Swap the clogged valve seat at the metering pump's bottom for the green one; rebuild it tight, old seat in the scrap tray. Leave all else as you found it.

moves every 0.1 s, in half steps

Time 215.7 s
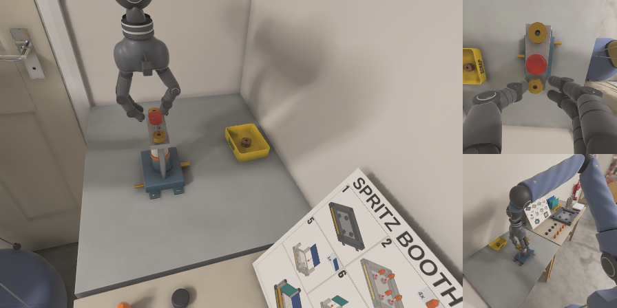C542 R458598395500600501405500470035t500467678i515525678m485526678e445481289

R513496485t500507498
R516496509t500507498
R509498511t500503499
Rt500500501
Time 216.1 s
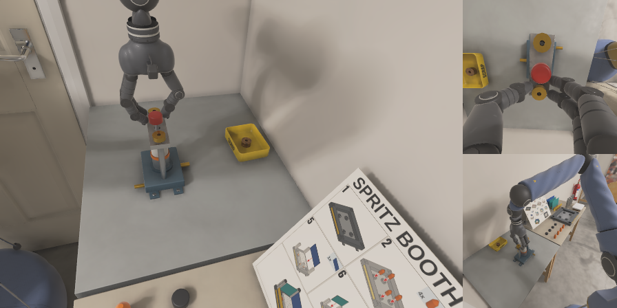C542 R461598394500600500404500471028t500475676i515526678m485526678e446481289

Rt500498501
hold
Rt500499500
R499496502
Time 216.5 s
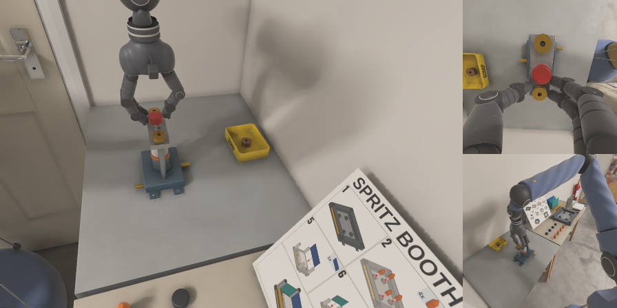C542 R461598394500600500404500471030t500473677i515526678m485526678e445481289

R508496509
R516498517
R507498531m500498500
R493498544m500494499
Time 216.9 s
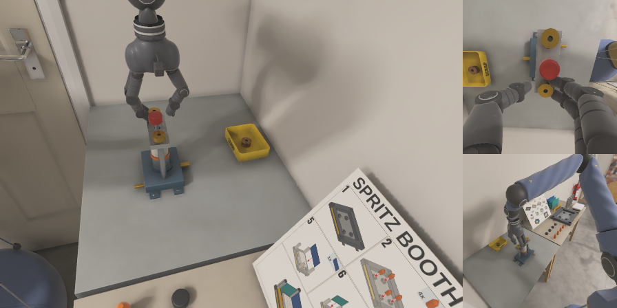C542 R463598398500600500404500470034t500473677i515527678m485531679e446479294

R489496555m500492498
R490498560i500492499m500497499
R467498525i500488498
R441496480i500489498m500501501
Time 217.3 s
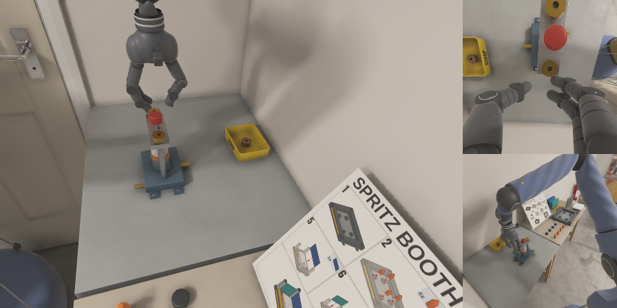C542 R459599407500600499404500471030t500473677i515527678m485525678e446476303

R463494451i500497500
R506496445i500501500m500501500
R520498448
R511500445
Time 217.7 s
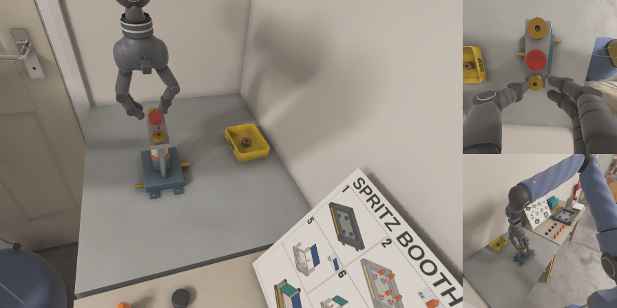C542 R457598397500600501405500470035t500468678i515525678m485526678e445480291

R508498469t500507498
R516496501t500507498
R525498520t500506498
R524498524t500501500
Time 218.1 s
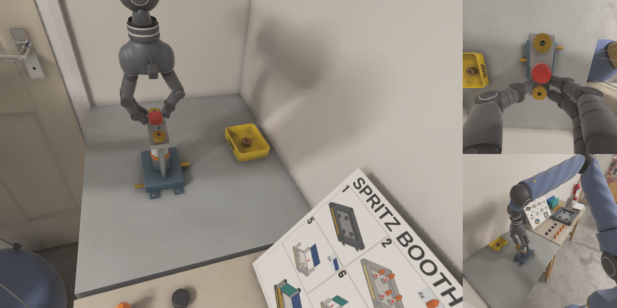C542 R461598395500600500404500471029t500474676i515525678m485526678e446480290

R509498532t500499501
R493496542t500498501m500494499
R489496555m500493499
R490498560i500492499m500497500
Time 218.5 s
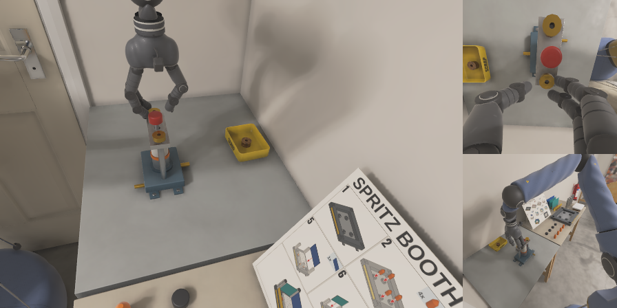C542 R461598403500600499404499470034t500473677i515535680m485526678e446477300

R467498525i500488498
R441498480i500489498m500501500e503514463
R463494451i500497499m500501500
R508494446i500501500
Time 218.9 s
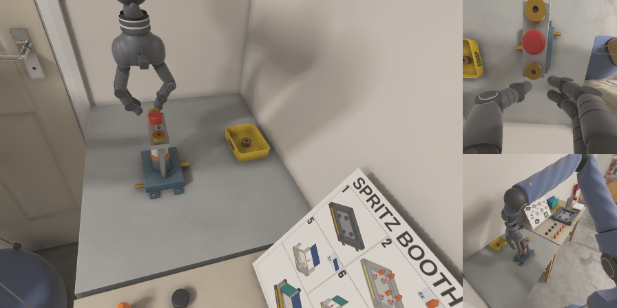C542 R454598402501600500404500471028t500473677i515523678m485525678e446478297

R521498446
R509500444
R508498469t500506498
R516496503t500507498
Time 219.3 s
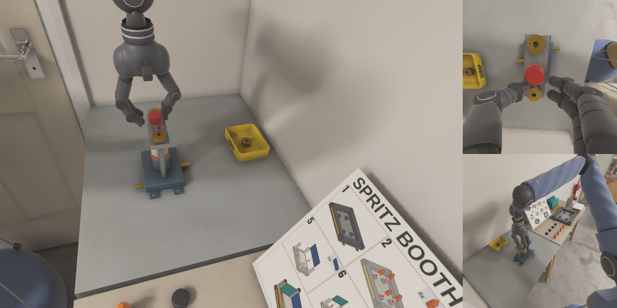C542 R459598392500600501404500470032t500471677i515525678m485526678e446482287

R525496522t500505499
R524498524t500501500
R509498532t500499501
R493498542m500494499
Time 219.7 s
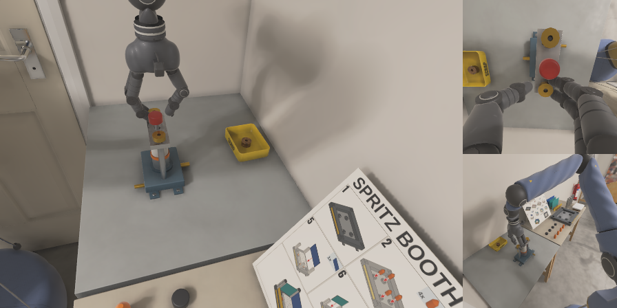C542 R463598398499600500404499470032t500474676i515527678m485531679e446480294

R489498555m500493499
R490498560t500499500i500492499m500497500
R467498525i500488498m500499500
R443498480i500486497m500501500
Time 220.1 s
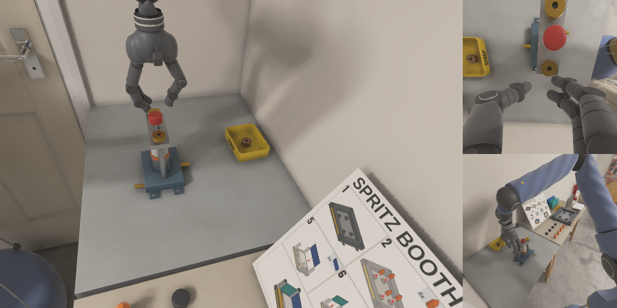C542 R459598407500600499404499471031t500473677i515528679m485525678e446477303

R465496451i500497499
R506494445i500501500
R519498445
R509500444
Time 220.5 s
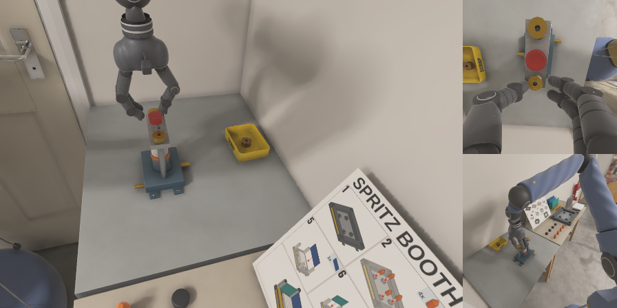C542 R457598397500600501405500470035t500467678i515525678m485526678e446480291

R509498469t500507499
R518496501t500508498
R525496520t500506498
R524498524t500501500
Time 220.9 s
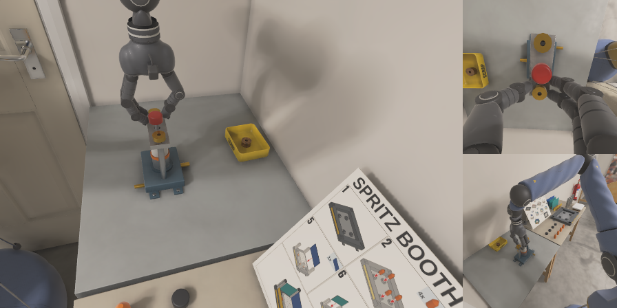C542 R461598395500600500404500470029t500475676i515525678m485527679e446481290

R509498532t500498500
R493498544m500494499
R489498555m500493498
R490498560m500497499
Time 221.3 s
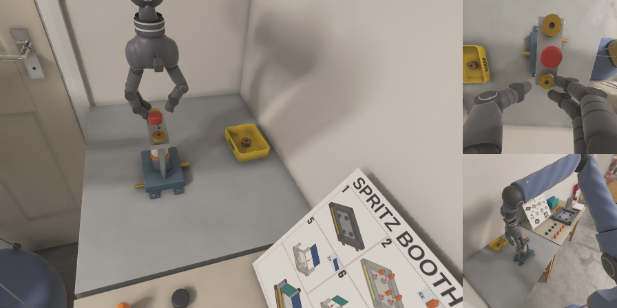C542 R461598403500600499404499470035t500473676i515536680m485526678e446478300

R467498525i500487498m500499500e507504511
R443496480i500485497e503514463
R465496451i500493498m500501500
R506494445i500500499
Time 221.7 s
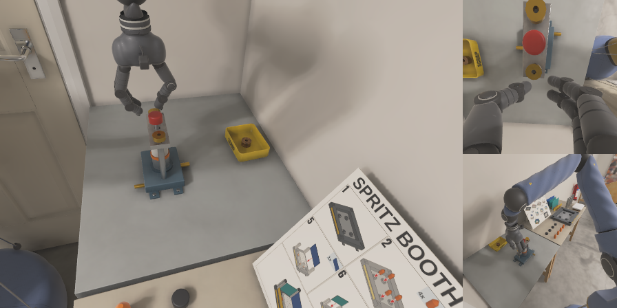C542 R454598402500600500404500471029t500473676i515523678m485525678e446479297

R518498447i500502500
R509500444t500504500
R510498468t500507499
R516496501498500499500t500508499i500501501
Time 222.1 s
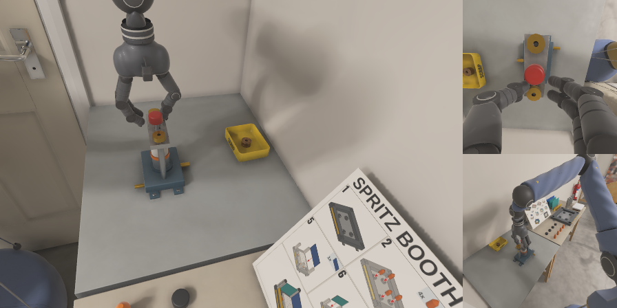C542 R459599393500600501405500470032t500471677i515525677m485526678e446483287

R513496527498490499500
R500498534498480499500t500501500
R496496520501484498500t500499500
hold
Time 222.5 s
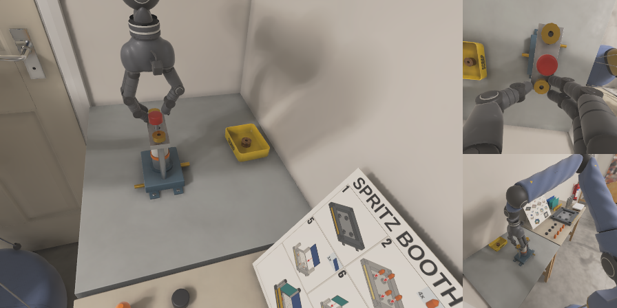C542 R460598398500600500408500461029t500474677i515526678m485526678e446480293

R497496497
R496498499500500500500
Rt500504500i500496500m500497500
Rt500505500i500494500m500496500
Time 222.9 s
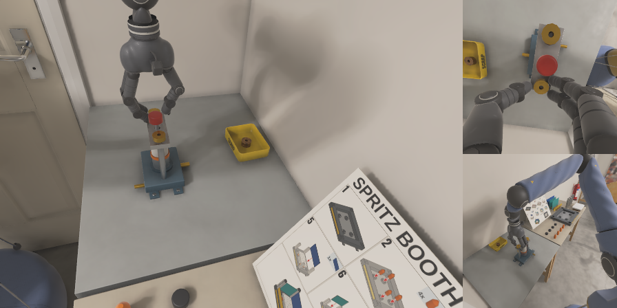C542 R460598398500600500408500461029t500474677i515525678m485525678e446480293

Rt500505500
Rt500505500i500494500m500496501
Rt500501500i500500499m500496501
Rt500500499i500500499m500495500
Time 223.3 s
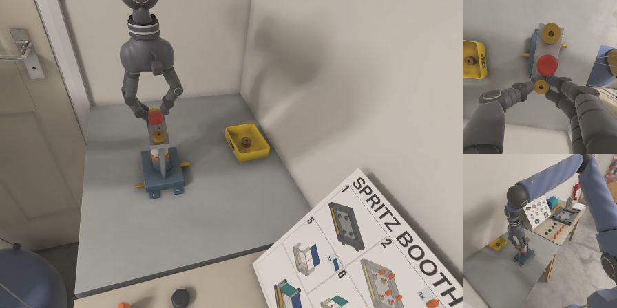C542 R460598398500600500408500461021t500478677i515521679m485521679e446480293

Rt500500499m500494499
Rt500515494i500487496m500490496
R498496499t500528488i500477492m500481492
Rt500531485i500475490m500479490
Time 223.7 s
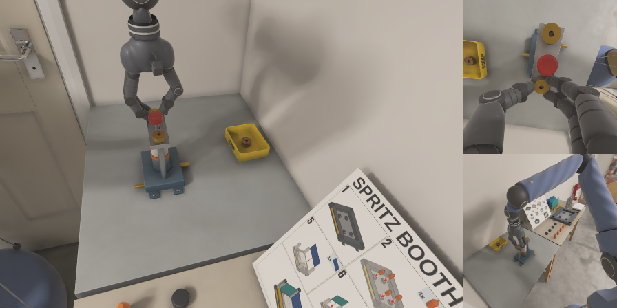C542 R460599398500600500408500461016t500480676i515520678m485518678e446480293

Rt500533483i500473488m500476489
Rt500536480i500470486m500473487
Rt500539477i500467484m500471485
hold
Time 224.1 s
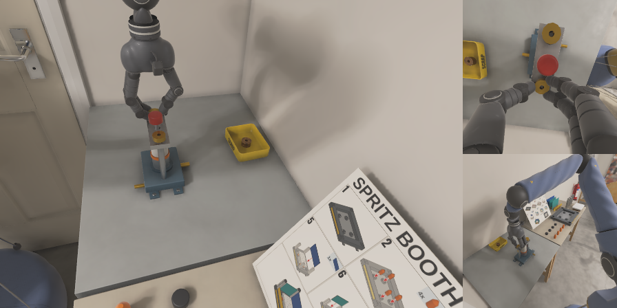C542 R460599398500600500408500461015t500481676i515520678m485517677e446480293

Rm500471486
R496494499500500500500
R496494499500510500500
R496494499500520500500
R496494499500526500500
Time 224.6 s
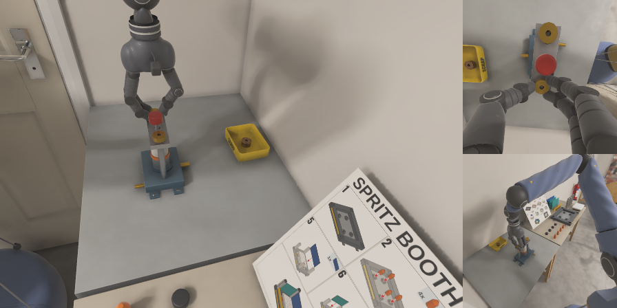C542 R460599398500600500405500468014t500481676i515519678m485516677e446480293

R496494499501528498500
R496494499501528498500
R496494499502528501500
R496494499502528501500
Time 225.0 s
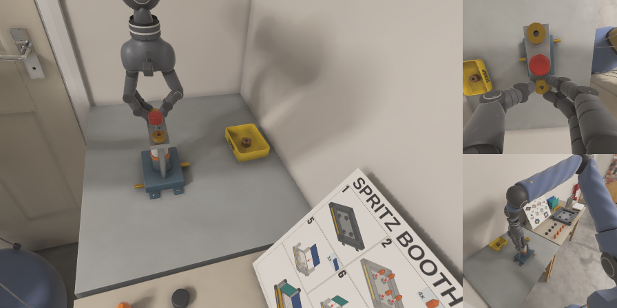C542 R460599398500600500401500488014t500481676i515519677m485517677e447482292

R496494499500528500500
R496494501501530498500
R496494501501530498500
R496494499500528500500
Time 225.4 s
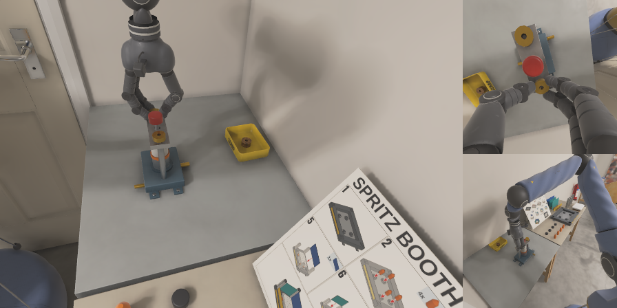C542 R460599397500600500400500509014t500481676i515518677m485517677e448482292

R496494501500528500500
R496494501500520500500
hold
hold
